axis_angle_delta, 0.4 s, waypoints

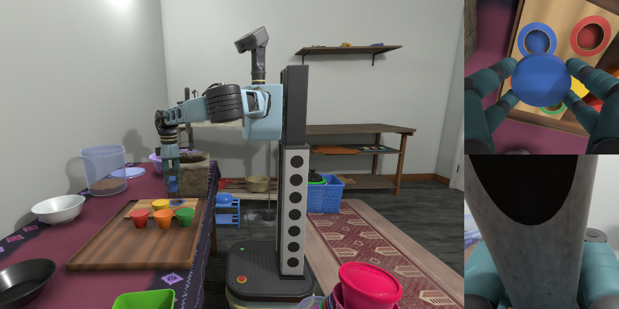R 523 -323 1078, 95 31 -5, 31 -95 0, 0, tips 19 12 115, 19 -17 84, -19 -20 80, -19 10 103. L 390 290 827, 1 1 -100, -39 92 1, 43, tips 19 30 131, 19 -30 131, -19 -30 131, -19 29 131. Base. Camera 118 1118 1106, 5 -97 -22, -100 -5 -2

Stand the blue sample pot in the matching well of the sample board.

right position: 0.0 0.2 0.2; rotation: -0.41 0.91 -0.03 1.5; thumb: 0.0 1.2 -1.0; index: 0.0 -0.4 0.1; middle: 0.0 -0.3 0.4; ring: 0.0 0.8 -1.1
left position: -1.0 -1.0 -5.0; rotation: -0.76 0.64 -0.07 0.7; gripper: 2.9; thumb: 0.0 -1.1 -0.2; index: 0.0 1.7 -0.4; middle: 0.0 1.8 -0.4; ring: 0.0 -1.5 -0.3
base: 0.0 0.0 0.0
